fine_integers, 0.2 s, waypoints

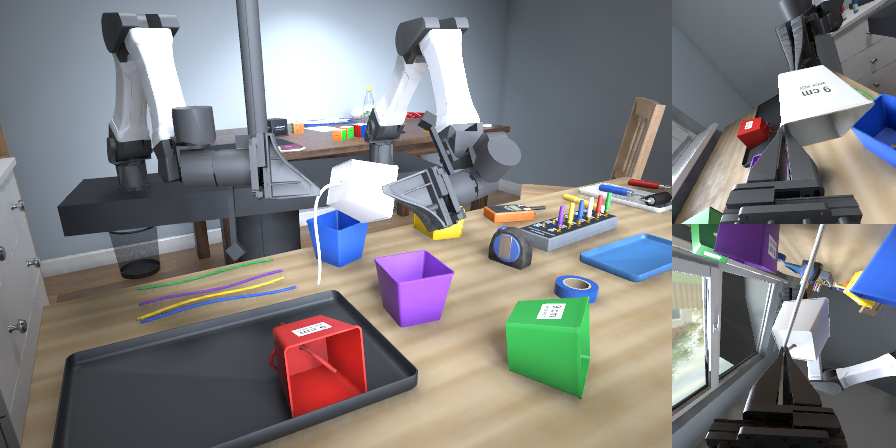R 473 16 172, 22 98 1, -96 21 -17, 2. L 494 135 170, 20 -97 -17, -90 -11 -43, 1. Camera 1145 -143 364, -90 26 -34, 29 96 -3
47349,1552,17186,-11317,11880,9220,194,49365,13486,17047,12533,-16156,15436,101

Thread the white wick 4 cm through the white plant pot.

47351,1551,17202,-11313,11868,9219,0,49365,13492,17051,12539,-16161,15449,0
